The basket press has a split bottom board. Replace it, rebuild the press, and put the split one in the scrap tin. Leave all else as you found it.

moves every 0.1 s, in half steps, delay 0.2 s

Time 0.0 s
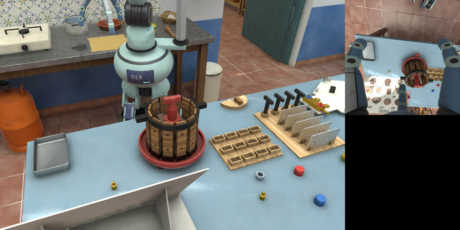C536 R439577487500600500600500496142t500418647i571541647m429541647e453510573

hold
B503498503
B512495511
B523490523
B535485534
B545481543
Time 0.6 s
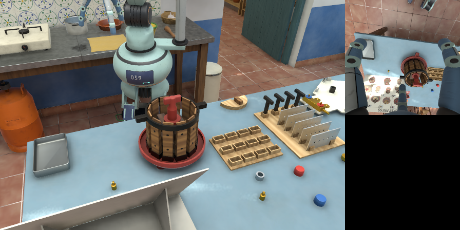C536 R440576485500600500600500499142t500418647i571541647m429541647e452510571

B552478550
B555477553
B558476556
B557476556
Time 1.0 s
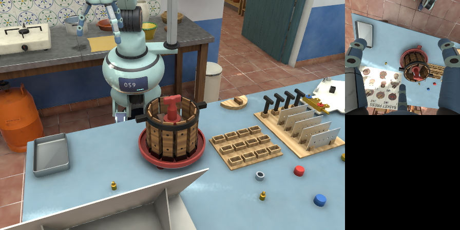C536 R446577463500600500599500512142t500418647i571541647m429541647e447510553

B554478552
B550480548
B541483540
B531487531
